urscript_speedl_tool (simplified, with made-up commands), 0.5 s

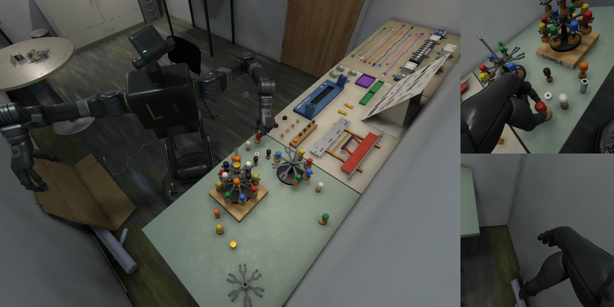R -676 632 418, 20 98 1, 5 0 -100, 96, tips 15 -12 123, 21 106 124, 4 106 125, -13 107 122, -28 104 102. L 90 824 737, -28 95 -9, -29 1 96, 8, tips 15 -30 124, 15 -63 125, 6 -43 68, -10 -40 61, -21 -40 55. Base. Camera 913, -5 80 60, 100 6 0

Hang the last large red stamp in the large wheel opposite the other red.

right: speedl(in_tool([0.000, 0.001, 0.000, 0.00, 0.00, 0.00]), a=5)
right: rq_move(0)
right: set_thumb([0.000, 0.000, 0.000])
right: set_index([0.000, 0.000, 0.000])
right: set_middle([0.000, 0.000, 0.000])
right: set_ring([0.000, 0.000, 0.000])
right: set_little([0.000, 0.000, 0.000])
left: speedl(in_tool([0.071, -0.200, -0.054, 0.21, 0.00, -0.69]), a=5)
left: rq_move(255)
left: set_thumb([0.000, 0.000, 0.000])
left: set_index([0.000, 0.000, 0.000])
left: set_middle([0.000, 0.000, -0.005])
left: set_ring([0.000, -0.002, -0.007])
left: set_little([-0.001, -0.001, -0.005])
set_base([0.000, 0.000, 0.000])
